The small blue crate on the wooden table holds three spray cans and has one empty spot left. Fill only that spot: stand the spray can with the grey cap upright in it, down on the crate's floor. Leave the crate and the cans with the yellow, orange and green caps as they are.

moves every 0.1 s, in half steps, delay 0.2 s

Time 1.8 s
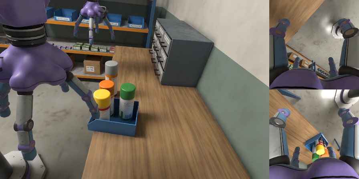C535 R452573318500600500494500600195t500390679i609500679m500609679r391500679 L445571478500600500506500400195t500610679i610500679m500390679r390500679

hold
Ri503500499r497500499
Ri513500494r487500494
Ri523500489r477500489
Ri526500486r474500486
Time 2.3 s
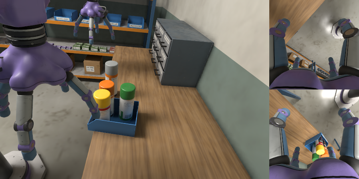C535 R452573318500600500494500600195t500390679i611500678m500609679r389500678 L445571478500600500506500400195t500610679i610500679m500390679r390500679

Ri521500486r479500486
Ri514500489r486500489
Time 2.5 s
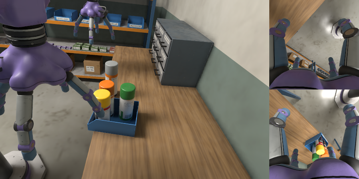C535 R452573318500600500494500600195t500390679i627500671m500609679r373500671 L445571478500600500506500400195t500610679i610500679m500390679r390500679

Ri505500495r495500495
Ri508500493r492500493
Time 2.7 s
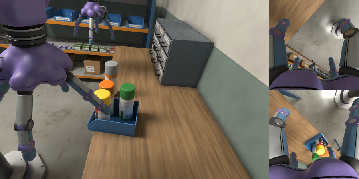C535 R452573318500600500494500600195t500390679i640500663m500609679r360500663 L445571478500600500506500400195t500610679i610500679m500390679r390500679

Rt500501500i505500495m500499500r495500495
R504496504506498498500t500512500m500488500
R510490508514494496500i502500498r498500498
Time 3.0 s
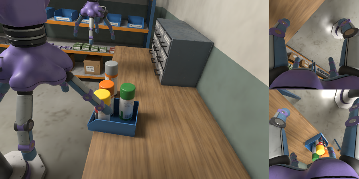C535 R452573318500600500494500600195t500390679i640500662m500609679r360500662 L445571478500600500506500400195t500610679i610500679m500390679r390500679

R518486514522490493500t500510499m500489499
R524484519530486491500t500506499m500490499
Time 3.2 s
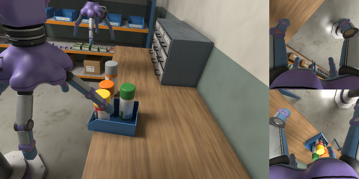C535 R453573318501600502494498600191t500394679i644500659m500605679r356500659 L445571478500600500506500400195t500610679i610500679m500390679r390500679

R527484525534484489500t500506500m500489500
R529488529534484487500t500506500m500488500
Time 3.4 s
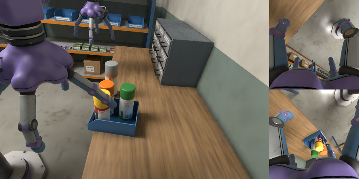C535 R454571320503600509490491599174t500403679i646500657m500597679r354500657 L445571478500600500506500400195t500610679i610500679m500390679r390500679

R529494535534484487500t500507500m500487500
R529496541534484485500t500508500m500488500
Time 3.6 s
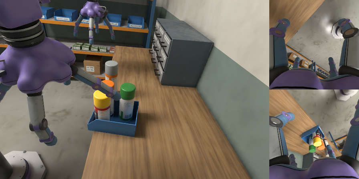C535 R457569323506597522484480597163t500407679i646500657m500590679r354500657 L445571478500600500506500400195t500610679i610500679m500390679r390500679

R531500545534486485500t500508500m500488500
R531502551534486483500t500508500m500488500
